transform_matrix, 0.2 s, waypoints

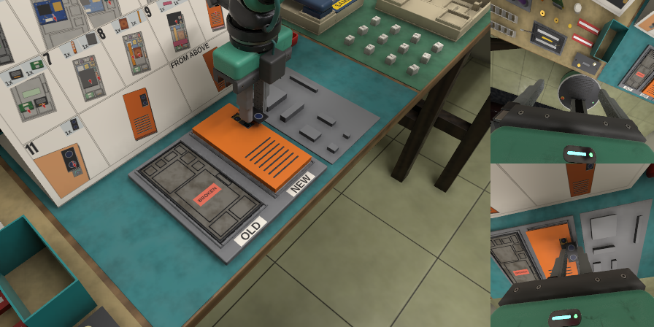R 522 -282 48, -2 0 -100, -24 -97 1, 21. L 499 183 234, 0 0 -100, 0 -100 0, 110. Camera 306 128 467, 31 -56 -77, -87 -49 1
right matrix: 0.970 -0.244 -0.017 0.522 -0.244 -0.970 -0.002 -0.282 -0.016 0.006 -1.000 0.048; gripper: 0.021
left matrix: 1.000 0.000 -0.002 0.499 0.000 -1.000 0.002 0.183 -0.002 -0.002 -1.000 0.234; gripper: 0.110

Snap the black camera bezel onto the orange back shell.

right matrix: 0.971 -0.241 -0.006 0.536 -0.241 -0.971 0.004 -0.270 -0.007 -0.002 -1.000 0.047; gripper: 0.019
left matrix: 1.000 0.001 -0.001 0.499 0.001 -1.000 0.001 0.183 -0.001 -0.001 -1.000 0.234
